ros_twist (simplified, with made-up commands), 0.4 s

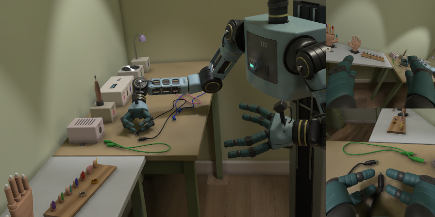R 510 -296 819, 33 78 -53, 92 -39 0, 18, tips 19 -17 109, 19 17 109, -19 17 109, -19 -17 109. L 385 366 1071, 71 -70 -7, -65 -69 32, 112, tips 19 66 131, 19 -66 131, -19 -66 131, -19 66 131. Base. Camera 794 1217 1528, -24 -90 -38, -95 30 -11

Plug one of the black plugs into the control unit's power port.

right_twist: {linear: {x: -0.001, y: 0.002, z: -0.009}, angular: {x: 0.00, y: 0.00, z: 0.00}}
right_gripper: {position: 0.018}
right_thumb: {thumb_x: 0.000, thumb_y: 0.000, thumb_z: 0.000}
right_index: {index_x: 0.000, index_y: 0.000, index_z: 0.000}
right_middle: {middle_x: 0.000, middle_y: 0.000, middle_z: 0.000}
right_ring: {ring_x: 0.000, ring_y: 0.000, ring_z: 0.000}
left_twist: {linear: {x: 0.000, y: 0.000, z: 0.000}, angular: {x: 0.00, y: 0.00, z: 0.00}}
left_gripper: {position: 0.112}
left_thumb: {thumb_x: 0.000, thumb_y: 0.000, thumb_z: 0.000}
left_index: {index_x: 0.000, index_y: 0.000, index_z: 0.000}
left_middle: {middle_x: 0.000, middle_y: 0.000, middle_z: 0.000}
left_ring: {ring_x: 0.000, ring_y: 0.000, ring_z: 0.000}
cmd_vel: {linear: {x: 0.000, y: 0.000}, angular: {z: 0.000}}
